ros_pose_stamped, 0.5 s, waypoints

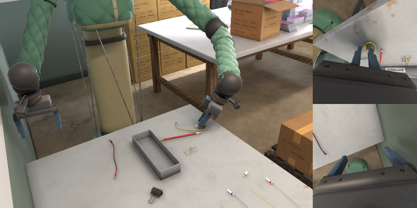R 804 -375 936, 0 0 -100, 0 -100 0, 110. L 837 227 823, -25 -43 -87, 87 -50 0, 20. Camera 1691 -211 1473, -83 24 -50, 32 95 -7
right_pose: {position: {x: 0.8037, y: -0.3752, z: 0.9358}, orientation: {x: 1.000, y: 0.000, z: -0.001, w: 0.001}}
right_gripper: {position: 0.1100}
left_pose: {position: {x: 0.8375, y: 0.2267, z: 0.8232}, orientation: {x: 0.836, y: 0.485, z: -0.223, w: 0.128}}
left_gripper: {position: 0.0204}

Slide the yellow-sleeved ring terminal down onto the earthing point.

right_pose: {position: {x: 0.8036, y: -0.3752, z: 0.9359}, orientation: {x: 1.000, y: 0.000, z: -0.001, w: 0.001}}
left_pose: {position: {x: 0.8371, y: 0.2268, z: 0.8139}, orientation: {x: 0.836, y: 0.485, z: -0.222, w: 0.128}}
left_gripper: {position: 0.0003}
